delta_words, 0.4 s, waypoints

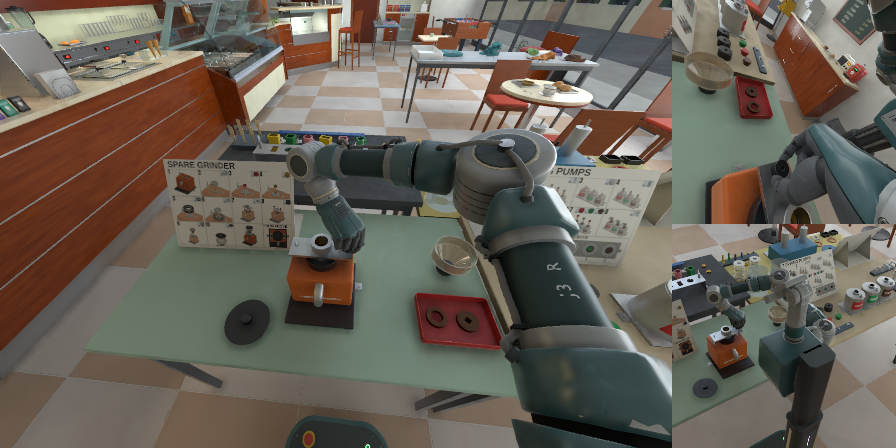R 29 436 347, 1 100 0, 69 -1 -73, 9, tips 15 30 124, 16 64 125, 6 45 63, -10 43 56, -22 41 51. Base. Head 6 46. Camera 637, 0 72 69, 100 0 0

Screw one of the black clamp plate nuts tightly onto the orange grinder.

R right 1 cw 40 close 9t503518494i502483494m500499500r500500500l500500500 B500500500
